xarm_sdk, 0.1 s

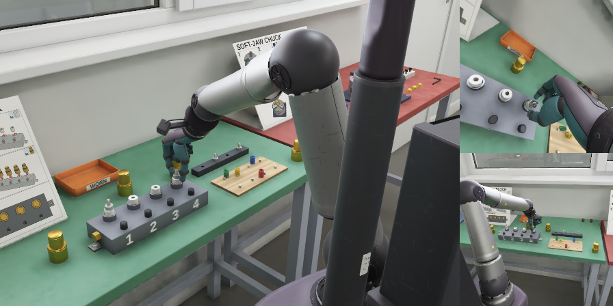R 545 117 79, -2 0 -100, 99 17 -2, 17, tips 15 25 125, 15 69 126, 6 44 70, -10 39 63, -21 39 57. Base. Camera -397 541 644, 77 -47 -44, -51 -86 2
arm.set_servo_cartesian([544.6, 116.9, 78.6, -178.9, -0.2, 99.6])
arm.set_gripper_position(148)
arm.move_thumb(15.2, 24.8, 124.7)
arm.move_index(14.8, 68.8, 125.9)
arm.move_middle(6.0, 44.1, 70.2)
arm.move_ring(-9.8, 39.0, 63.0)
arm.move_little(-21.4, 39.3, 57.4)
base.move(0.0, 0.0, 0.0)

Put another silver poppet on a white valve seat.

arm.set_servo_cartesian([544.2, 117.5, 83.7, -178.9, -0.2, 99.6])
arm.set_gripper_position(146)
arm.move_thumb(15.0, 24.8, 124.7)
arm.move_index(14.6, 67.9, 125.9)
arm.move_middle(6.0, 44.1, 72.3)
arm.move_ring(-9.8, 39.0, 65.0)
arm.move_little(-20.8, 39.3, 59.1)
base.move(0.0, -0.1, 0.0)
